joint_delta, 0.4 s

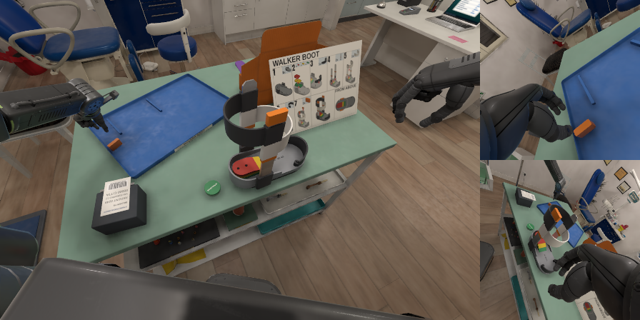R joints 122 73 -99 112 117 -77 -21, 431 -264 369, -3 -10 -99, 48 87 -10, 23, tips 12 21 104, 20 57 105, 5 57 105, -8 34 56, -18 32 50. L joints 95 63 -122 68 61 -59 91, 553 576 112, 0 0 -100, -37 -93 -1, 27, tips 13 -20 105, 20 -59 105, 5 -59 105, -9 -34 55, -18 -33 50. Torso joints 785. Base. Head 8 54. Camera 126 11 605, 58 8 -81, 14 -99 0

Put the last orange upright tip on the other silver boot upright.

R500500500500500500499500t500500500i500500499r500500500l500500500 L439475502453499550519501t499500500m500500500r500500500l500500499
